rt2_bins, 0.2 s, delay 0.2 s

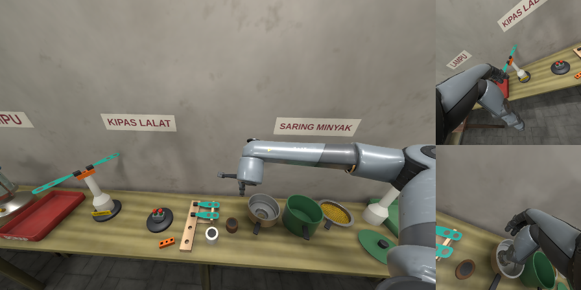R 533 -244 230, 6 -2 -100, 85 -53 6, 48, tips 17 14 123, 26 79 125, 6 79 124, -13 40 67. L 406 430 453, 0 0 -100, -100 0 0, 96, tips 17 13 122, 29 -106 123, 6 -107 125, -18 -107 121. Base. Camera 137 -24 697, 83 -23 -51, -26 -96 0

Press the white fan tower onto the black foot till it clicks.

0 119 91 134 129 129 117 127 128 128 128 128 128 128 128 128 128 128 128 128 128 128 128 128 128 128 0 128 128 128 128 128 128 128 128 128 128 128 128 128 128 128
